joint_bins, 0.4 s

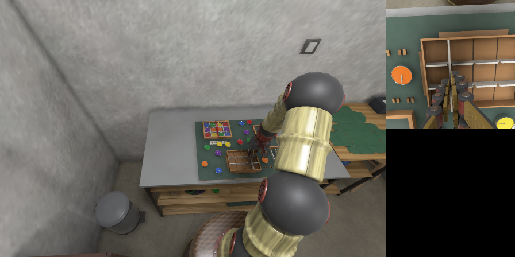R joints 40 18 38 98 5 23 -28, 434 -322 58, 6 -1 -100, 27 96 1, 2. Torso joints 236. Base. Camera 49 163 943, 60 -20 -77, -31 -95 0

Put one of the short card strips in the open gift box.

128 129 130 128 132 122 124 33 128 128 128 128
